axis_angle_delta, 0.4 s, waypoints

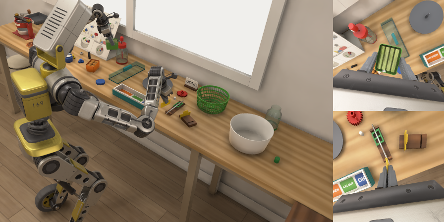R 544 -185 109, 36 3 -93, 10 -100 1, 2. L 507 331 245, 40 3 -91, -37 -91 -19, 59. Base. Camera -325 -1254 1081, 51 62 -60, 81 -59 8

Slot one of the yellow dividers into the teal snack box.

right position: -4.4 14.0 -0.7; rotation: 0.04 0.02 1.00 9.5; gripper: 0.0
left position: 0.0 0.0 0.0; gripper: 5.6
base: 0.0 0.0 0.0
